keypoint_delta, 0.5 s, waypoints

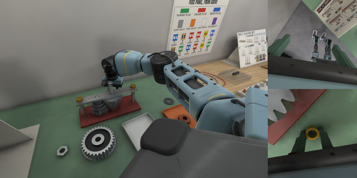R -121 477 607, 0 100 2, -99 0 12, 34. L -414 93 -107, 0 100 0, 59 0 81, 110. Base. Head -54 36. Camera 491, 0 58 81, 100 0 0

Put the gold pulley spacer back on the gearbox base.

R500490499466500505533500497 L500500500 B500500500 E500500
